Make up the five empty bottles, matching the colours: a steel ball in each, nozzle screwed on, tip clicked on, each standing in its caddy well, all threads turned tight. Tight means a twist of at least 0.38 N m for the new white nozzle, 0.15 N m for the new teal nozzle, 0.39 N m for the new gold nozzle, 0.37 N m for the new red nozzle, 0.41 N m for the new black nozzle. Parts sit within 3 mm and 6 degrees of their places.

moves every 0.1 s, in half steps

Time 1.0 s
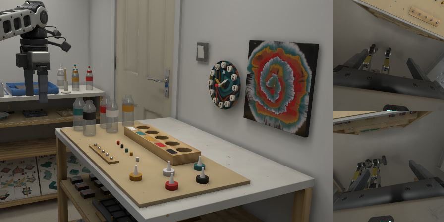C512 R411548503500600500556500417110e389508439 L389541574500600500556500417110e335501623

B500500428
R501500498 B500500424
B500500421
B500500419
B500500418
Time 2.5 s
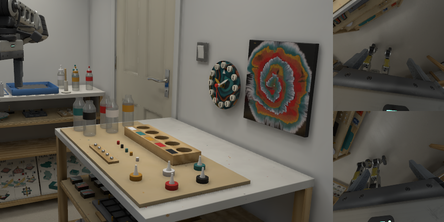C512 R359548432500600500484500401110e298508401 L393541499500600500483500401110e389501570

B500500481
R502500501 B500500490
R502500501 L501500503 B503500497
B512500500
B524500501
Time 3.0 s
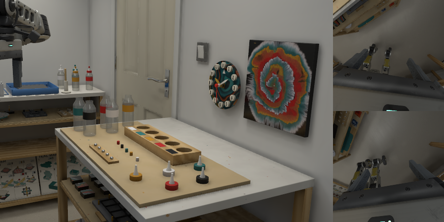C512 R360547431500600499481499402110e295507401 L395541496500600500481500402110e392501567

B535500500
B545500500
B553500500
B560500500
B564500500
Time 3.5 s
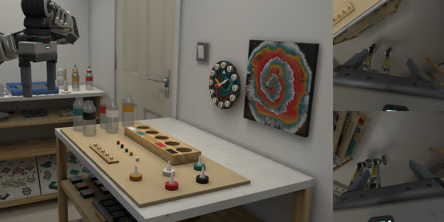C512 R387548425500600499481499402110e320507396 L423541491500600500481500402110e417501562

B566500500
B565500500
B562500500
B558500500
B551500500
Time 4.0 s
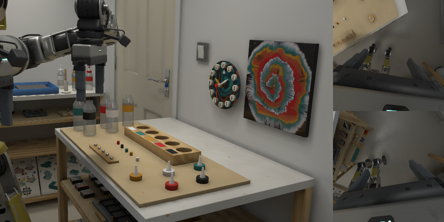C512 R421548419500600500481499402110e354507390 L456541484500600500481500402110e451501556

B543500500
B532500500
B521500500
B510500500
B502500504
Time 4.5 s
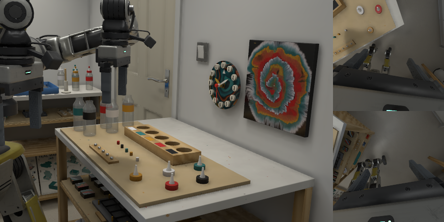C512 R433548416500600500481499402110e369507387 L469541482500600500481500402110e466501553

B499500512
B499500523
B500500534
R503500502 B501500544
L501500503 B501500552
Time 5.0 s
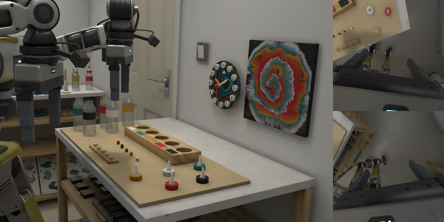C512 R444548424500600499493499400110e382507387 L471541493500600500492500400110e462501562

B500500560
B500500566
B500500572
R502500501 B500500576
B500500579
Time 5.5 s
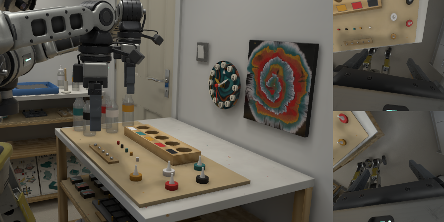C512 R466548446500600499519499402110e414506394 L474541520500600500519500402110e448501583

B500500580
B500500580
B500500578
B500500575
B500500570
